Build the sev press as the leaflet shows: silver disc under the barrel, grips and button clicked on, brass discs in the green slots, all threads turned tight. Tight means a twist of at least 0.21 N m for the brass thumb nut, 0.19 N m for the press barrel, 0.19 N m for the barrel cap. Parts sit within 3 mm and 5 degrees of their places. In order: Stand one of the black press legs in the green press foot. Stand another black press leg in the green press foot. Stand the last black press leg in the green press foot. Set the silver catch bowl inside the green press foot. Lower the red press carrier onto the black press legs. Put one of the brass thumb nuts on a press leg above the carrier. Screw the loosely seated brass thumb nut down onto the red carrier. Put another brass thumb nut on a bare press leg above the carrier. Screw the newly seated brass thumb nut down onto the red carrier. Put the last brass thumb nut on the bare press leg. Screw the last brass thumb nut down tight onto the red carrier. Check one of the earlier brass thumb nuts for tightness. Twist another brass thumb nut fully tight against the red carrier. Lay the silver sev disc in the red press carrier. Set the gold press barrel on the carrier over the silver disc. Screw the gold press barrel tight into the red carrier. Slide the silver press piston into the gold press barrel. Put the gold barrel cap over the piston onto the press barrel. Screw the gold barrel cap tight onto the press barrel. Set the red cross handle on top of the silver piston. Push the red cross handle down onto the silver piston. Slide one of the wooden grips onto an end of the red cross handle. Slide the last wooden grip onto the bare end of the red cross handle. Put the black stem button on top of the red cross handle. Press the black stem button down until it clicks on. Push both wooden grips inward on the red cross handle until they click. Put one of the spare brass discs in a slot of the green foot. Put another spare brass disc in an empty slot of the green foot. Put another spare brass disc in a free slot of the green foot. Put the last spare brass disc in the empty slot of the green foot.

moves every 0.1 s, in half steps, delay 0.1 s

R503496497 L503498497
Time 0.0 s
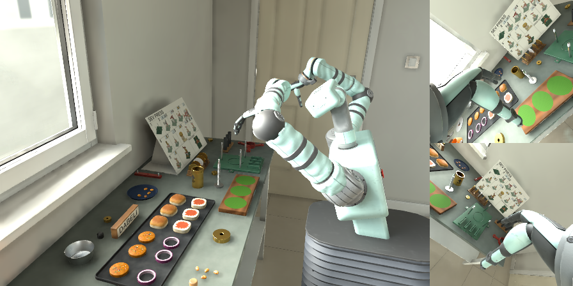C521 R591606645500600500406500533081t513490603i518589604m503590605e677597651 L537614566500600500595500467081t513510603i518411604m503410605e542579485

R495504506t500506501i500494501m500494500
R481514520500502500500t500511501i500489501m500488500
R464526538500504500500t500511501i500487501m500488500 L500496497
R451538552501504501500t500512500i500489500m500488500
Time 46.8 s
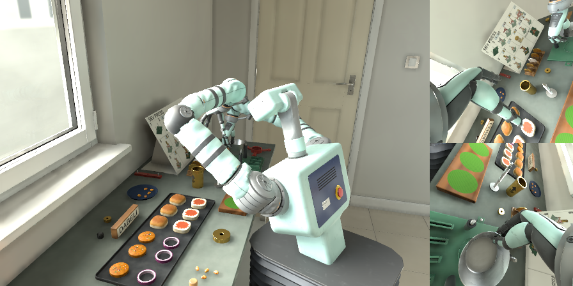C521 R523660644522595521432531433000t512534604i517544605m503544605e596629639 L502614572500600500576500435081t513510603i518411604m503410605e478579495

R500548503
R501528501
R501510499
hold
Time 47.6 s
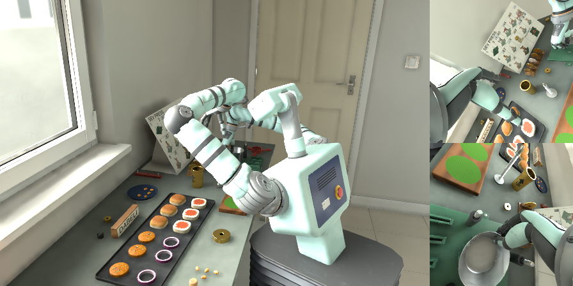C521 R523668644522595521432531433000t512534604i517544605m503544605e597634639 L502614572500600500576500435081t513510603i518411604m503410605e478579495

R504514498503500497500
R504514498503500497500
R503510497503500497500
R500504497
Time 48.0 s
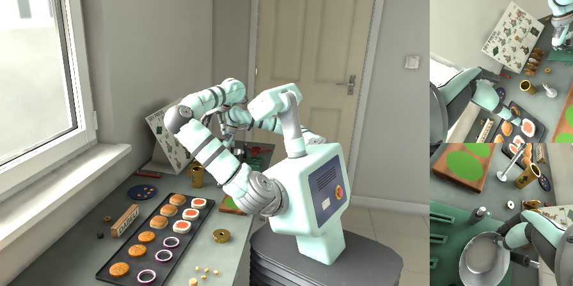C521 R524671645524594523433533433000t512534604i517544605m503544605e597635639 L502614572500600500576500435081t513510603i518411604m503410605e478579495

R500500497
R501504499
R503510497
R501510496
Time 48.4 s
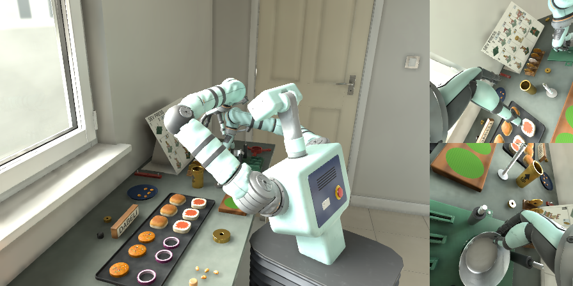C521 R524674645524594523433534434000t512534604i517544605m503544605e597636639 L502614572500600500576500435081t513510603i518411604m503410605e478579495

R500508497
hold
hold
hold
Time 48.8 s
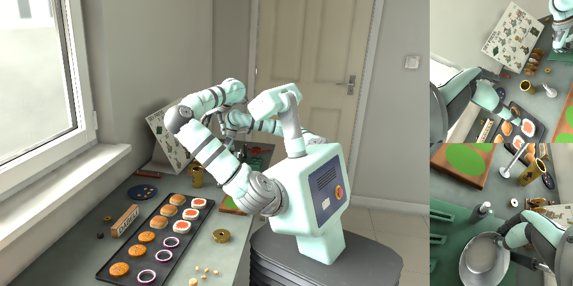C521 R524675645524594523433534434000t512534604i517544605m503544605e597637639 L502614572500600500576500435081t513510603i518411604m503410605e478579495

Rt500507497i500495498m501498498
Rt500501500i500499500m500499500
Rt500499500i500501500m500501500
Rt500499500i500502500m500502500
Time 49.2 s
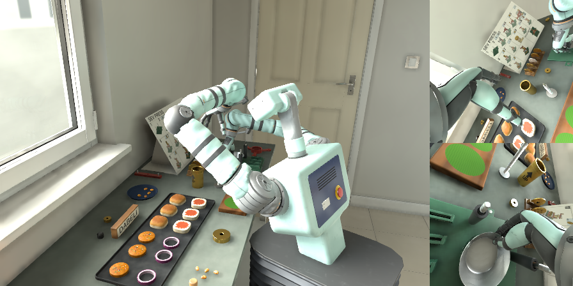C521 R524675645524594523433534434000t512532604i517545605m503545605e597637639 L502614572500600500576500435081t513510603i518411604m503410605e478579495

Rt500499500i500503500m500503500
Rt500498500i500503500m500503500
Rt500494500i500506500m500507500
Ri500506500
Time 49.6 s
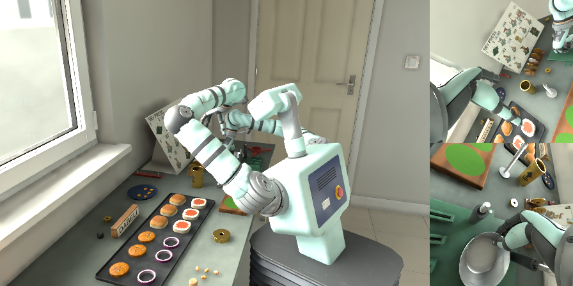C521 R524675645524594523433534434005t512530605i517548605m503548605e597637639 L502614572500600500576500435081t513510603i518411604m503410605e478579495

R501498499t501496500
hold
Ri501501500
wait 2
R501476496
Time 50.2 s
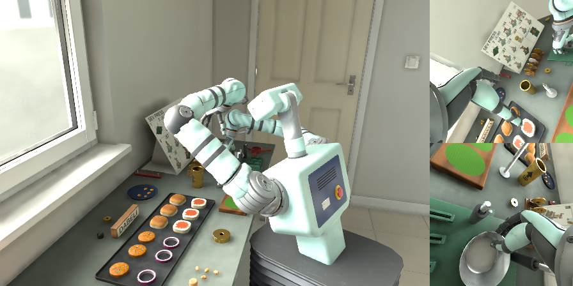C521 R524675645524594523433534434015t513526604i518553605m503554605e597637639 L502614572500600500576500435081t513510603i518411604m503410605e478579495

R501454499500502500500t500497500i500503500m500503500
R504442504501506501500t500491500i500509500m500508500
R506442511500512503500t500486500i500514500m500513500
R511450521502522504500t500483500i500516500m500517500
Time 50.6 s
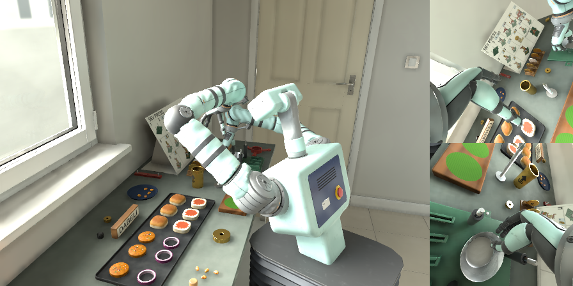C521 R524668645524594523432533435022t513523605i518557605m503557605e597633639 L502614572500600500576500435081t513510603i518411604m503410605e478579495

R515458531503530506500t500482500i500517500m501518500
R518460536502534507500t500485500i500514500m501515500
R520462540502536507500
R520470540502536507500m500504500
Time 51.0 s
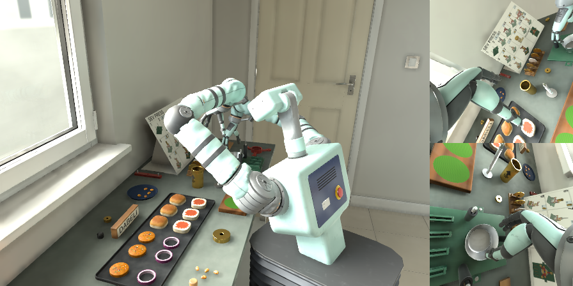C521 R527658652525595519418531451062t512502605i518577605m504577605e602628640 L502614572500600500576500435081t513510603i518411604m503410605e478579495

R518478539502536507500
R520486540504536507500
R520492540504538507500
R519498538502538507500
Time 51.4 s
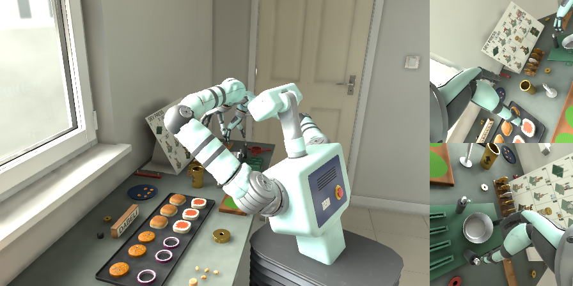C521 R531654661524596513407527476070t512498605i518581605m504581605e608625640 L502614572500600500576500435081t513510603i518411604m503410605e478579495

R519502538502536507500
R518506539503536508500
R520510540503536508500
R521512539503536506500
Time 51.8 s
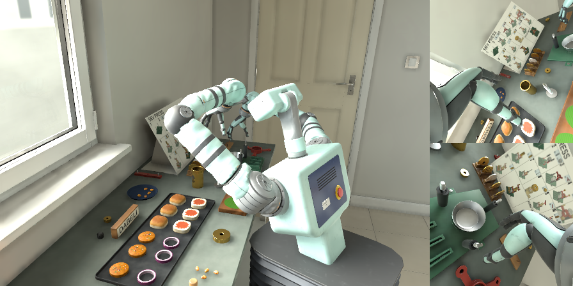C521 R535655670522597508402521504071t512498605i518581605m504581605e613625639 L502614572500600500576500435081t513510603i518411604m503410605e478579495

R519512538503538506500
R519512538503538508500
R520512540503536508500
R520512540503536506500
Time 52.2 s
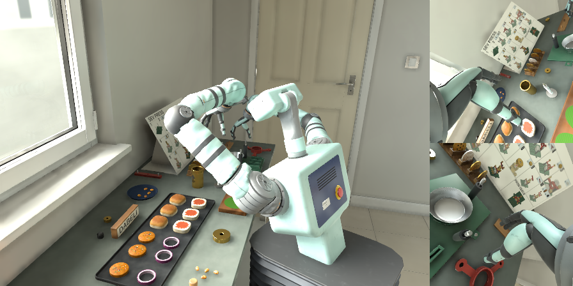C521 R540659681517598503408515535071t512498605i518581605m504581605e618626639 L502614572500600500576500435081t513510603i518411604m503410605e478579495

R519512538503536506500
R519512538503536508500
R521512539503536508500
R519512538503536508500
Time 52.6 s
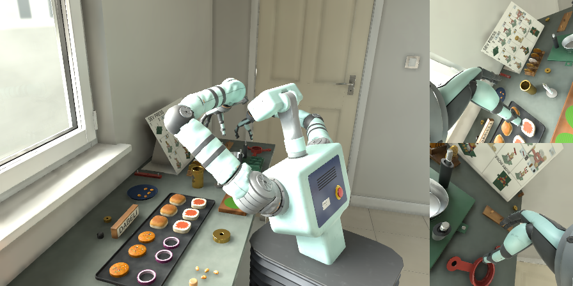C521 R544663690513599500420510560071t512498605i518581605m504581605e621627639 L502614572500600500576500435081t513510603i518411604m503410605e478579495

R519514538503538506500
R519512538503538506500
R519512538503536508500
R519512538503536508500
